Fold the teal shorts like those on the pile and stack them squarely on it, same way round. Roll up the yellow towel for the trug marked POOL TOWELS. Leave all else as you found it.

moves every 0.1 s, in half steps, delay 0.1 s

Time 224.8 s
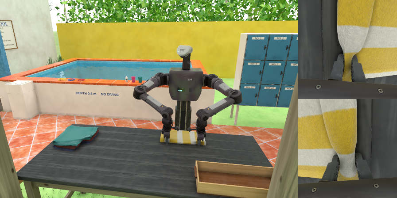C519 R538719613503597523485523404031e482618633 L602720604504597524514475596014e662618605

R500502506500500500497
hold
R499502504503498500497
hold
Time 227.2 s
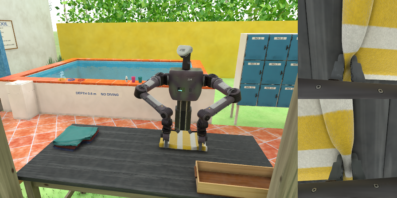C519 R534718589500600502485502401014e484615631 L598718579500600503515498599012e659615604

R495498470496500502500 L495498470497500500500
R495500473 L496500472
R496498475 L496498475
R497498480 L497498480
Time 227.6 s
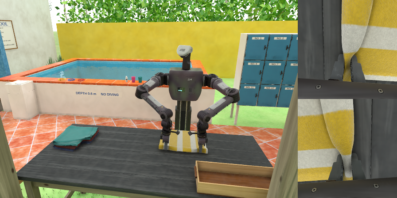C519 R533718582500600501485501401014e487615629 L597718572500600501515499599012e656615603

L498498490
hold
hold
hold
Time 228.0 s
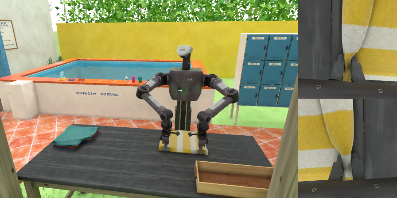C519 R533718580500600501485501401014e488615628 L597718569500600501516499599012e654615602

R500500500
R501500501
R502500504 L502500504
hold
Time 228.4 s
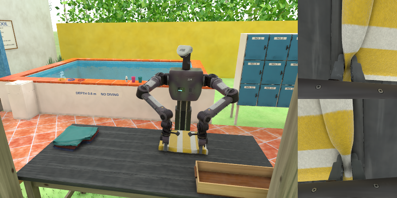C519 R533718579500600501485501401014e488615628 L597718570500600501515499599012e654615602

hold
hold
hold
B503500500
